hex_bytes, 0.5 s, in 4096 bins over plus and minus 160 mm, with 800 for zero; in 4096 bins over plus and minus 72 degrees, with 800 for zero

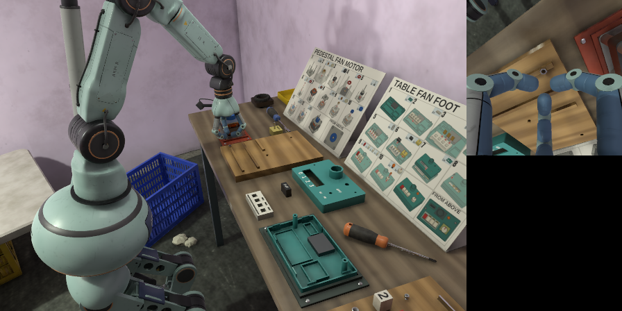R -69 559 1106, 0 100 0, 71 -1 71, 17, tips 0 -16 133, 14 8 132, -14 9 133. Base. Camera 633, -5 50 87, 100 9 0

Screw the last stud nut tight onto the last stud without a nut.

7F37FB9DF80A80A7F2E0A800800800800800800800800800800800800
